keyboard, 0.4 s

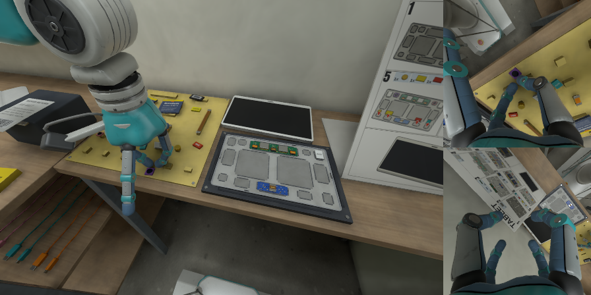R 259 -124 234, 27 96 4, -94 26 23, 60, tips 0 -37 123, 36 0 123, 0 36 123, -36 0 123. L -127 241 198, 0 100 0, -100 0 4, 3, tips 0 8 123, 96 0 108, 0 -8 123, -94 0 110. Base. Head 13 46. Camera 258, 0 72 70, 100 0 0

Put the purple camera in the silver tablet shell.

R> x1 L> a2 r13 s7 z12 thumb 0 5 0 middle 0 -5 0
